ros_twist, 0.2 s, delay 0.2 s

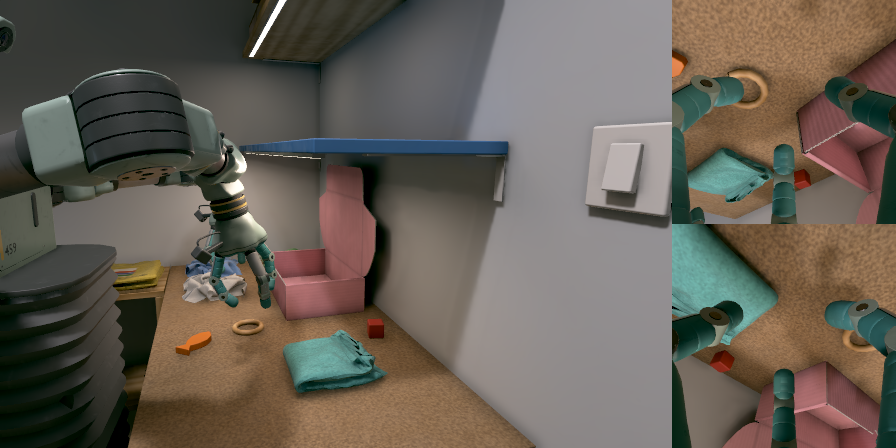R 490 -70 132, 24 5 -97, -34 94 -3, 66, tips 0 -41 147, 35 21 147, -35 20 147. L 461 160 132, 14 -6 -99, 18 98 -3, 65, tips 0 41 147, 35 -20 147, -35 -20 147. Base. Camera 464 -801 385, 23 96 -17, 97 -23 1

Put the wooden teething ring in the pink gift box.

right_twist: {linear: {x: 0.000, y: -0.004, z: 0.000}, angular: {x: 0.00, y: 0.00, z: 0.00}}
right_gripper: {position: 0.066}
right_thumb: {thumb_x: 0.000, thumb_y: 0.000, thumb_z: 0.000}
right_index: {index_x: 0.000, index_y: 0.000, index_z: 0.000}
right_middle: {middle_x: 0.000, middle_y: 0.000, middle_z: 0.000}
left_twist: {linear: {x: 0.000, y: -0.004, z: 0.001}, angular: {x: 0.00, y: 0.00, z: 0.00}}
left_gripper: {position: 0.066}
left_thumb: {thumb_x: 0.000, thumb_y: 0.000, thumb_z: 0.000}
left_index: {index_x: 0.000, index_y: 0.000, index_z: 0.000}
left_middle: {middle_x: 0.000, middle_y: 0.000, middle_z: 0.000}
cmd_vel: {linear: {x: 0.000, y: 0.047}, angular: {z: 0.00}}
